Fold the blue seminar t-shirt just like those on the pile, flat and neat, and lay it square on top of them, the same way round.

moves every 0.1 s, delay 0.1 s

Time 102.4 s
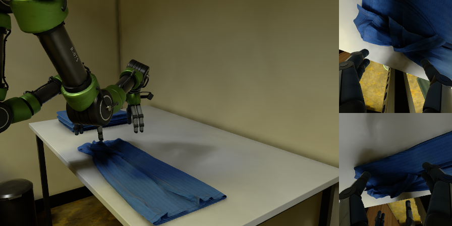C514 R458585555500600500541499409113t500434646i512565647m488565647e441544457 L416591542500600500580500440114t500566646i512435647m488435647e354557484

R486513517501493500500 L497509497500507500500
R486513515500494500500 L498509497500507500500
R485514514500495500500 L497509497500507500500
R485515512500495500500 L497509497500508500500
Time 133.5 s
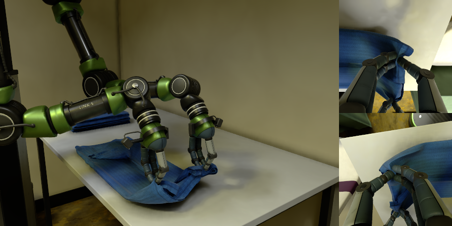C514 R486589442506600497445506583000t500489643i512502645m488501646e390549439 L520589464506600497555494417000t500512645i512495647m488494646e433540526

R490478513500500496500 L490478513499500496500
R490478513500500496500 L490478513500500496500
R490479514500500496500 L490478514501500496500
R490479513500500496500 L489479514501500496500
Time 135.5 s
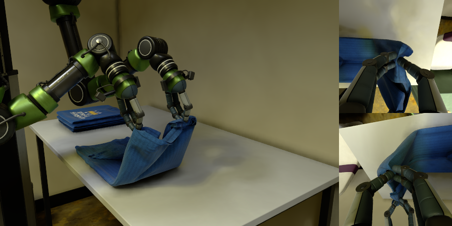C514 R472559463525597506446509584000t500489643i512502645m488501646e383549437 L506559485525597506554491416000t500512645i512495647m488494646e417547536

hold
hold
hold
R502507494498500501500 L503507495497500501500
R505514487495500502500 L507514490495500502500
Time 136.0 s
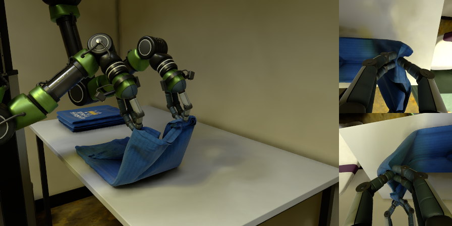C514 R472559463525597506446509584000t500489643i512502645m488501646e383549437 L506559485525597506554492416000t500512645i512495647m488494646e417547536

R506519483494501503500 L510519486494500503500
R506520482494501504500 L511520485494501503500
R506521482495501504500 L510520485495501504500
R506521483496500504500 L509520485496501504500
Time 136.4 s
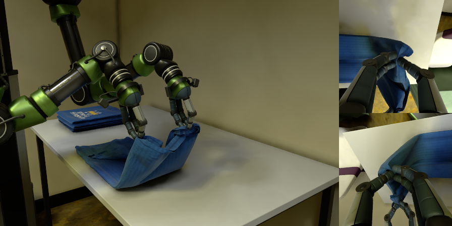C514 R474565457522598500446512584000t500489643i512502645m488501646e383549437 L509565481521598500554488417000t500512645i512495647m488494646e419546535

R507520484497500504500 L509520485497500504500
R507520484497500504500 L509521485497500504500
R508521484498500504500 L509521486498500504500
R508522485499500504500 L509521486499500504500
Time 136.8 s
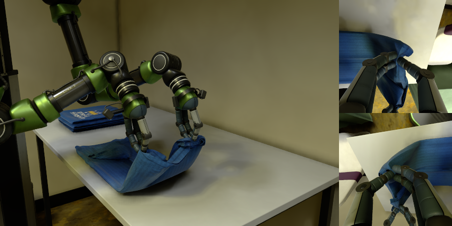C514 R476572451516599496446512583000t500489643i512502645m488501646e383549437 L513573475516599496554488417000t500512645i512495647m488494646e423545533

R509522486500500504500 L509521486499500503500
R509522486500500503500 L509522486499500503500
R509522487500500503500 L509523487500500503500
R508523487500500503500 L509523487501500503500
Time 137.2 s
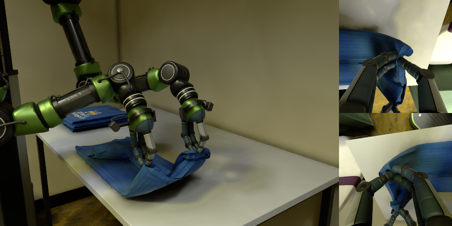C514 R480581445511599495445510583000t500489643i512502645m488501646e384549438 L516581470511599495555490417000t500512645i512495647m488494646e427543530

R508523486501501503500 L509523486501500503500
R508524486501501503500 L508523487501500503500
R509523487501500503500 L508523487501500503500
R508522488501500503500 L507522488501500503500
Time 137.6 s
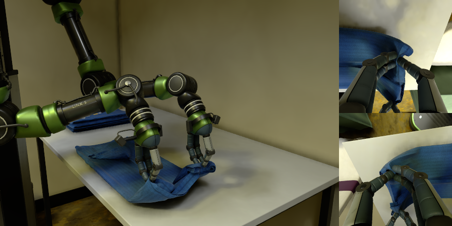C514 R483589440507600496445507583000t500489643i512502645m488501646e386549438 L520589465507600497555493417000t500512645i512495647m488494646e432540526

R507520489 L507520489
R506519490501500502500 L506519490500500502500
R506518491 L506517491500501502500
R506517492501500502500 L505517492
